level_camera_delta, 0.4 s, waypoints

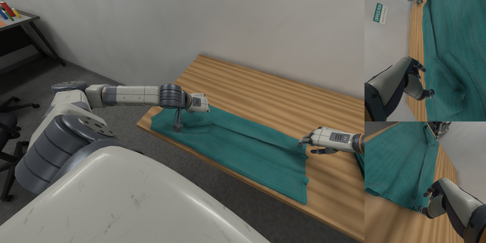R 498 503 233, 14 97 18, -80 0 60, 17, tips 15 24 124, 15 70 125, 7 44 74, -10 40 66, -21 39 60. L 70 488 413, 2 86 51, -100 3 -2, 38, tips 15 -10 124, 15 -84 125, 6 -44 74, -10 -40 66, -22 -39 60. Base. Head 39 54. Camera 560, 0 81 58, 100 0 0

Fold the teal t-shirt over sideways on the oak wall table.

R498512506498488501501t500500500i500500500m500500500r500500499l500501499 L510515503489489503499t500500500i500500500m500500500r500500500l500500500 B500500500
